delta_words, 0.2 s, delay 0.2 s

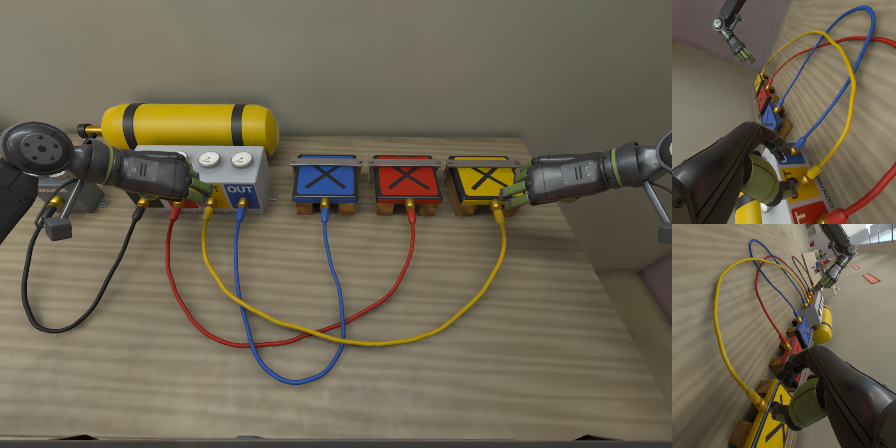R 353 438 382, 0 89 46, -100 1 -1, 32, tips 15 23 124, 24 70 126, 6 71 125, -10 40 66, -21 39 60. L -281 438 391, 0 89 46, -100 0 1, 32, tips 15 -23 124, 23 -70 125, 6 -70 125, -10 -40 66, -21 -39 59. Base. Head 0 53. Camera 1418, 0 80 60, 100 0 0

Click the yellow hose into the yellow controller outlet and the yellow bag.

R right 11 up 20 near 50 tipaway 1 open 16t500492500i500508500m500508500r500500500l500500500 L left 13 up 20 near 50 tipaway 2 open 16t500508500i500492500m500492500r500500500l501500499 B500500500
